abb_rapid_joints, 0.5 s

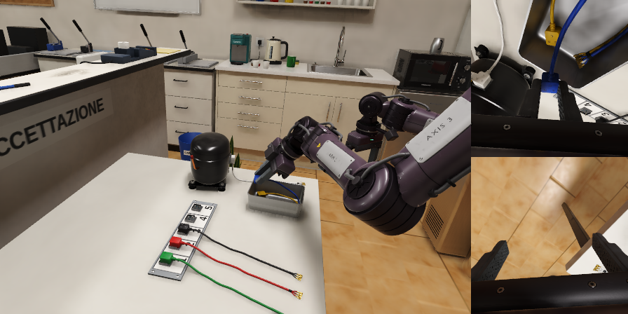R joints 18 -7 -23 81 4 -100 20, 512 -40 104, 0 0 -100, 0 100 0, 110. L joints 19 25 -34 84 9 -73 94, 606 276 94, 47 36 -81, -86 40 -32, 21. Torso joints 845. Camera -52 745 537, 78 -45 -43, -48 -88 5
T_ROB_R: MoveAbsJ [18.0,-6.9,-23.0,81.2,4.3,-100.4,19.8], vmax, fine, tool0;
T_ROB_R: g_MoveTo 110.0;
T_ROB_L: MoveAbsJ [19.3,25.5,-34.0,83.8,9.3,-73.0,93.7], vmax, fine, tool0;
T_ROB_L: g_MoveTo 21.0;
Set_torso [845.5];

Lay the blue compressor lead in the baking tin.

T_ROB_R: MoveAbsJ [18.0,-7.0,-23.0,81.3,4.3,-100.5,19.7], vmax, fine, tool0;
T_ROB_L: MoveAbsJ [19.8,22.3,-39.7,76.8,15.6,-72.1,104.1], vmax, fine, tool0;
T_ROB_L: g_MoveTo 0.0;
Set_torso [844.5];
